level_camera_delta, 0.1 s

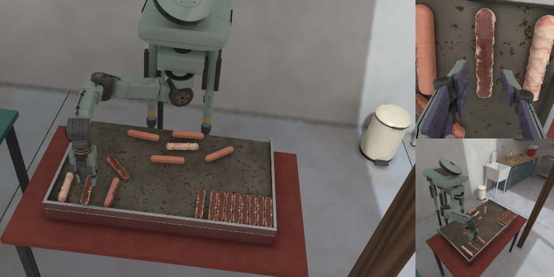R -339 1217 1063, 0 100 0, -100 0 0, 42. Base. Camera 1284, 6 68 73, 100 -9 0

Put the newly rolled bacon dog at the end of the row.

R499504497 B500500500
